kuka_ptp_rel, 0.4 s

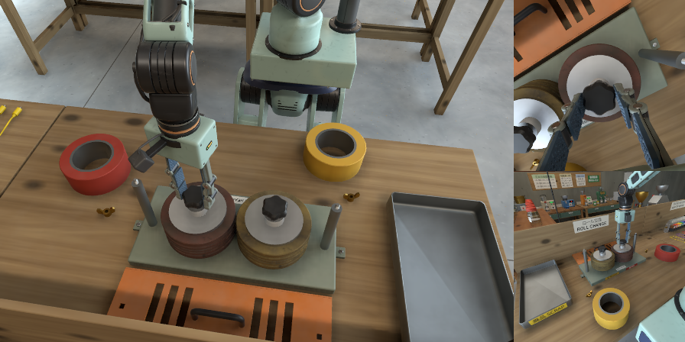R joints 49 40 46 97 -33 57 -157, 523 -144 162, 0 0 -100, -25 -97 0, 47. Torso joints 388. Base. Camera 909 30 729, -63 -9 -77, -15 99 1

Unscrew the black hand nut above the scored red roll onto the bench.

PTP_REL {A1 0.87, A2 0.74, A3 1.47, A4 -0.16, A5 -1.26, A6 0.66, A7 -7.48}
GRIP(61.9)
